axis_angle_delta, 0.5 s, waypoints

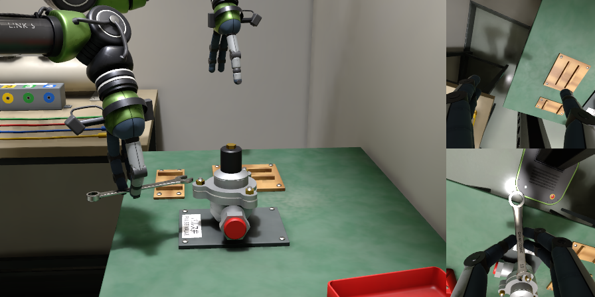R 278 -149 106, 6 3 -100, -39 92 0, 7, tips 0 -14 144, 12 11 146, -12 10 146. L 458 324 192, 0 -1 -100, 26 -97 1, 126, tips 0 75 145, 12 -73 147, -12 -74 147. Base. Camera 366 -1021 457, 6 95 -32, 100 -6 0

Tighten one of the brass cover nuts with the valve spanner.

right position: 0.3 -0.1 -0.8; rotation: -0.26 0.54 0.80 1.5; gripper: 0.0; thumb: 0.0 2.2 -1.1; index: 0.0 -1.6 -0.7; middle: 0.0 -1.9 -0.9
left position: 0.0 0.0 0.0; thumb: 0.0 0.0 0.0; index: 0.0 0.0 0.0; middle: 0.0 0.0 0.0
base: 0.0 0.0 0.0
